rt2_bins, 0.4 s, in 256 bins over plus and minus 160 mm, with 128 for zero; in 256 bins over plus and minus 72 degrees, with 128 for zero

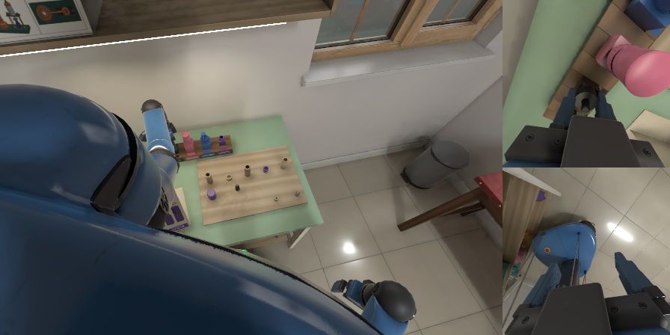R 230 -236 131, 0 0 -100, -8 -100 0, 94. L 419 656 84, 0 -1 -100, -42 -91 1, 35. Base. Head 30 59. Camera 88 34 891, 44 26 -86, 50 -87 0

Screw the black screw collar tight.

0 128 128 128 128 128 128 0 128 128 128 128 128 128 130 128 128 128 128 128
